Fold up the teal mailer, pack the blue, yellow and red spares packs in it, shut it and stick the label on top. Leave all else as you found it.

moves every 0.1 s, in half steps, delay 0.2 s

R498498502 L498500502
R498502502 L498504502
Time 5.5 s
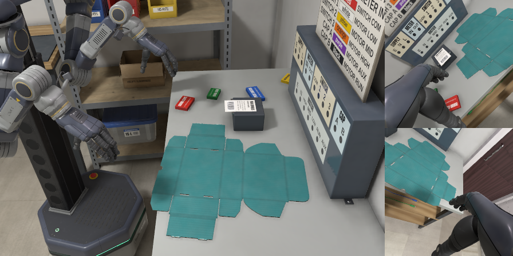C538 R425656431500600500597500474096t515488623i521606624m504606625r487607622l472604602e348660448 L460652533500600500403500526096t515512623i521394624m504394625r487393622l472396602e382655542

R498514502e500514500 L498514502e500514500
R498528502e500530498 L498528502e502530498
R498540502e500542500 L498540502e500540500
R498548502e499548508 L498548502e497546507
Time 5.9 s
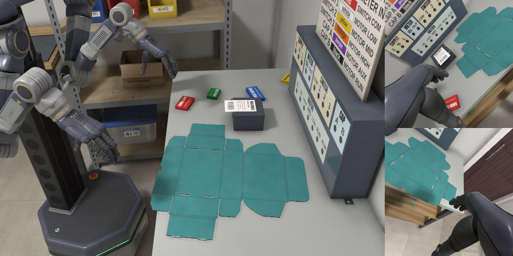C538 R425659431500600500597500474096t515488623i521606624m504606625r487607622l472604602e348663449 L460656533500600500403500526096t515512623i521394624m504394625r487393622l472396602e382658542

R498548502e499546508 L498548502e497546507
R498540502e500542502 L499542504e500542502
R498536502e500540498 L498538502e502540500
R498540502e500540500 L498540502e500540500
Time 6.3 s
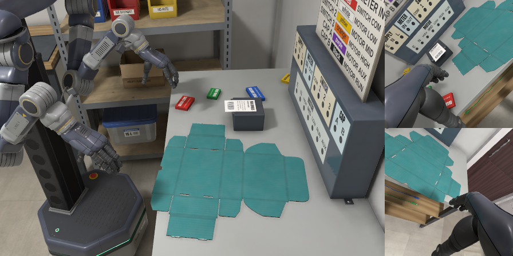C538 R425670431500600500597500474096t515488623i521606624m504606625r487607622l472604602e348673450 L460666533500600500403500526096t515512623i521394624m504394625r487393622l472396602e381668544

R498540502e500540500 L498540502e500540500
R498538502e500540500 L498540502e500540500
R500536502e502538498 L498538502e502538498
R500536502e502540498 L498538502e502538498
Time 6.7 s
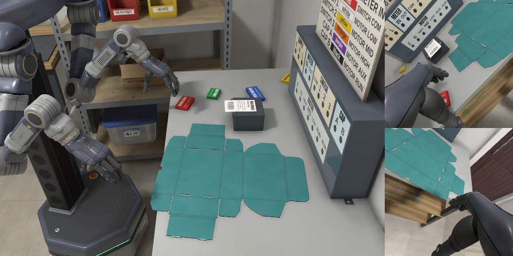C538 R425679431500600500597500474096t515488623i521606624m504606625r487607622l472604602e348682450 L460675533500600500403500526096t515512623i521394624m504394625r487393622l472396602e381677544

R498534502e501538496 L498536502e503538495
R498526502e502534487 L500526502e506532489
R498512502e502518487 L500512502e506518489
R498502502 L498502502
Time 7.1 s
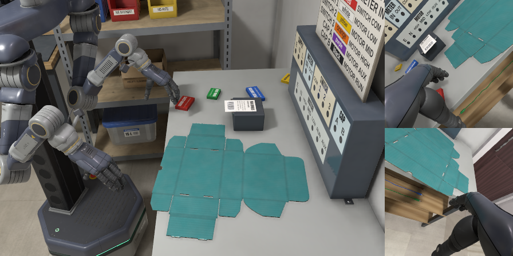C538 R425686431500600500597500474096t515488623i521606624m504606625r487607622l472604602e348690449 L460683533500600500403500526096t515512623i521394624m504394625r487393622l472396602e382686543

hold
hold
hold
hold
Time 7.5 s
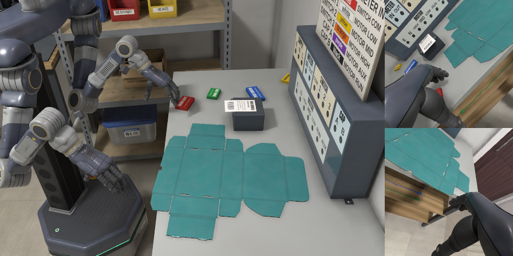C538 R425686431500600500597500474096t515488623i521606624m504606625r487607622l472604602e348691448 L460683533500600500403500526096t515512623i521394624m504394625r487393622l472396602e382686542

B500497503
B500488511
B499478522
R497502496 B499467531
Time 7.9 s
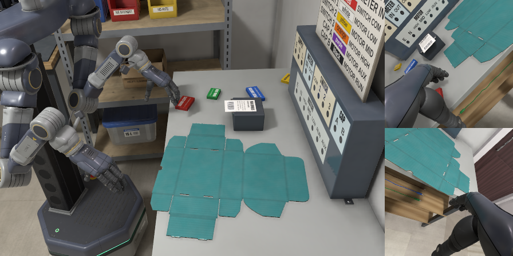C538 R426686431500600500597500475096t515488623i521606624m504606625r487607622l472604602e349691446 L460683533500600500403500525096t515512623i521394624m504394625r487393622l472396602e381686541

B500458539
B500451547
B501446553
B501442557
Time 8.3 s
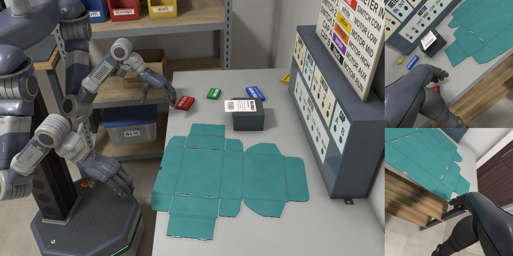C538 R434687423500600500599500487096t515488623i521606624m504606625r487607622l472604602e356691430 L456683528500600500401500513096t515512623i521394624m504394625r487393622l472396602e377686527

B501439559
B501438560
B501439558
B501443555
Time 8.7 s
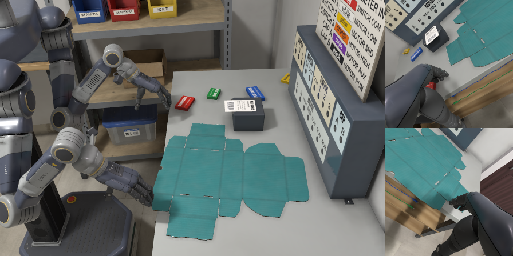C538 R447687414500600500600500502096t515488623i521606624m504606625r487607622l472604602e367691412 L452683522500600500400500498096t515512623i521394624m504394625r487393622l472396602e375686511

B500448551
B500454545
B500462537
B500471528
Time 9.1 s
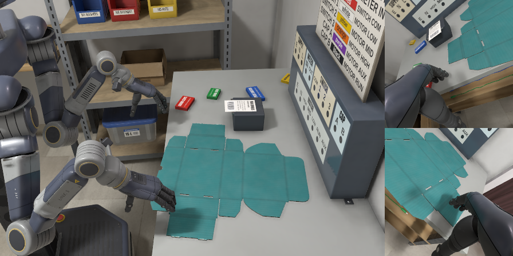C538 R464687407500600500598500520096t515488623i521606624m504606625r487607622l472604602e387691387 L449683514500600500402500480096t515512623i521394624m504394625r487393622l472396602e375686487

B499481518
B499492508
hold
hold
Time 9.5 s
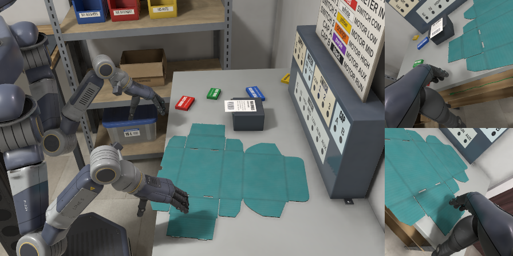C538 R469687405500600500596500526096t515488623i521606624m504606625r487607622l472604602e394691381 L448683510500600500404500474096t515512623i521394624m504394625r487393622l472396602e376686479

hold
hold
hold
hold
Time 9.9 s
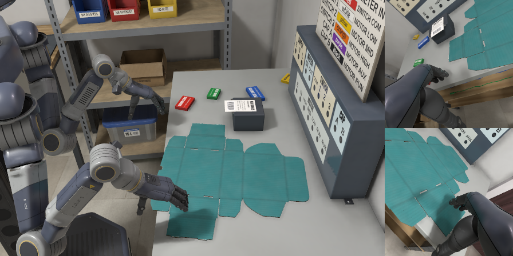C538 R469687406500600500597500526096t515488623i521606624m504606625r487607622l472604602e394691381 L448683511500600500403500474096t515512623i521394624m504394625r487393622l472396602e376686480

hold
hold
L498498502
L500496502500498498500
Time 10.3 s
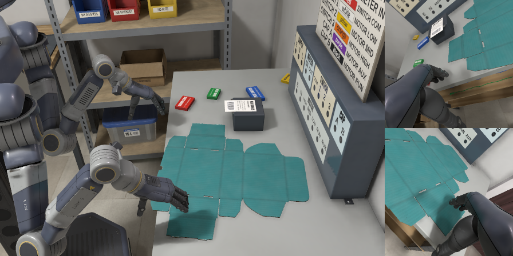C538 R469687405500600500597500526096t515488623i521606624m504606625r487607622l472604602e394691381 L448683511500600500403500474096t515512623i521394624m504394625r487393622l472396602e376686479

L504490501499498494500e506504509
L510484500497498492500e511508514
L518476489494502489500e516502511
L530466472494506487500e521496506
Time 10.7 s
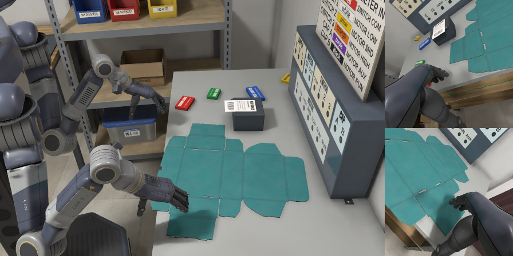C538 R469687405500600500597500526096t515488623i521606624m504606625r487607622l472604602e394691381 L450681511503600499404503473096t515512623i521394624m504394625r487393622l472396602e377687481

L538458461491510483500e527494505
L542450454489512482500e530492509
L544442449490514479500e535492512
L545436445490516477500e537490516
